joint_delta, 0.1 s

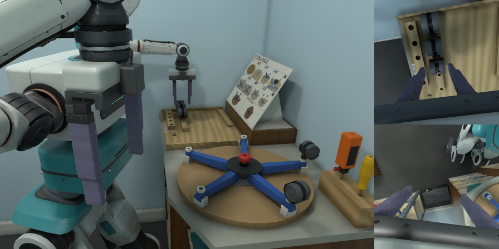R joints 149 70 -108 116 -54 115 -129, 300 -330 1122, 0 0 -100, 0 100 0, 128. L joints 75 124 -81 99 97 -85 -95, 163 652 903, 0 0 -100, 94 34 0, 60. Torso joints 315. Base. Camera 481 -667 1350, -20 90 -39, 98 22 0

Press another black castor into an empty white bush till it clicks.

L499500498502498503502500 B500500500
